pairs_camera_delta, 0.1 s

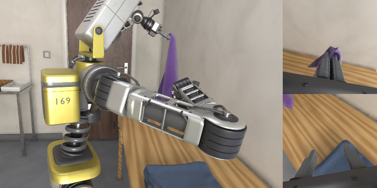R 191 102 876, 24 58 78, 91 14 -38, 60. L 156 -320 1203, 84 46 27, 17 25 -95, 3. Base. Camera 1363, 5 -97 -24

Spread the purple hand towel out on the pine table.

R: position x=+0 y=-1 z=+0 | L: position x=+0 y=-1 z=+0 rotation rx=+0.0 ry=-0.1 rz=-0.1 grip=-2 | base forward=+0 left=+0 turn_left=+0.0
